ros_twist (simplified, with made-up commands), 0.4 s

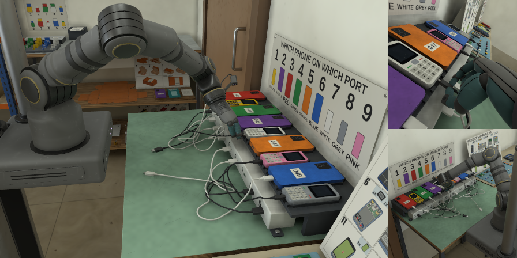R 538 -23 67, 36 -1 -93, 6 -100 4, 0, tips 15 29 91, 16 47 92, 5 38 53. Base. Camera 297 -776 502, 14 88 -46, 99 -15 1

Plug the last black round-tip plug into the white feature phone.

twist: {linear: {x: 0.017, y: 0.001, z: 0.001}, angular: {x: 0.00, y: 0.00, z: 0.00}}
gripper: {position: 0.000}
thumb: {thumb_x: 0.000, thumb_y: 0.000, thumb_z: 0.000}
index: {index_x: 0.000, index_y: 0.000, index_z: 0.000}
middle: {middle_x: 0.000, middle_y: 0.000, middle_z: 0.000}
cmd_vel: {linear: {x: 0.000, y: 0.000}, angular: {z: 0.000}}
